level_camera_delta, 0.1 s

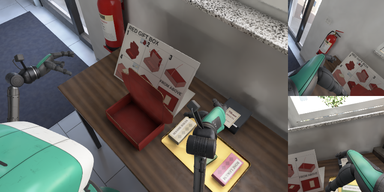R 180 643 391, -22 68 70, 93 -7 36, 96, tips 15 -9 124, 24 103 125, 6 103 125, -10 40 66, -21 39 60. L -342 673 651, 94 31 11, 13 -2 -99, 96, tips 15 12 123, 23 -106 124, 6 -106 125, -10 -40 66, -22 -39 60. Base. Camera 925, -3 82 57, 100 3 0

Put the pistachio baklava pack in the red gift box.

R503504497488476483500t500501500i499500500m500499500r500500500l500500500 L500500500t500500500i499500500m500500500l500500500
